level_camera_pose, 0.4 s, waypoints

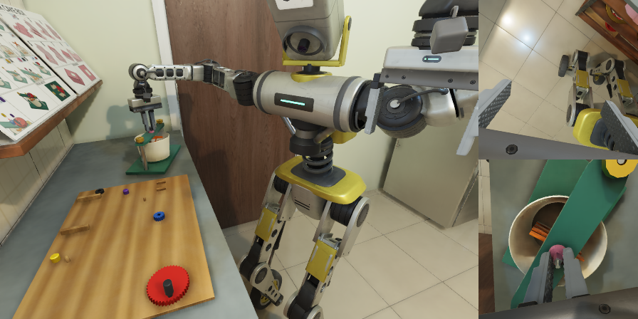R -366 295 914, 0 100 0, -75 0 -66, 14. L 258 132 339, 0 100 0, -67 0 74, 110. Base. Camera 441, -1 44 90, 100 3 0
R408574478500600500425500434014 L564533335500600500433500574110 B500500500

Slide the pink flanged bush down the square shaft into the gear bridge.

R407567477501600499422500437014
